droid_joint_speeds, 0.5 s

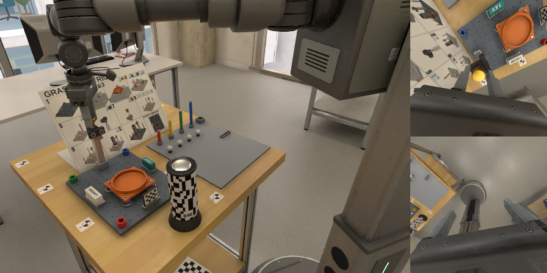R joints 134 35 -89 141 -76 42 -159, 330 -202 489, 0 0 -100, 0 -100 0, 110. L joints 89 79 -103 73 -77 4 159, 391 687 206, 0 0 -100, -97 26 0, 37. Torso joints 944. Base. Camera -428 604 601, 80 -28 -53, -34 -94 -1

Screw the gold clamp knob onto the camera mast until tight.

[0.00, 0.00, 0.00, 0.00, 0.00, 0.00, 0.00, 0.00, 0.00, 0.00, 0.00, -0.01, -0.01, 0.00, -0.01, 1.00, 0.000, 0.000, 0.000, 0.000]
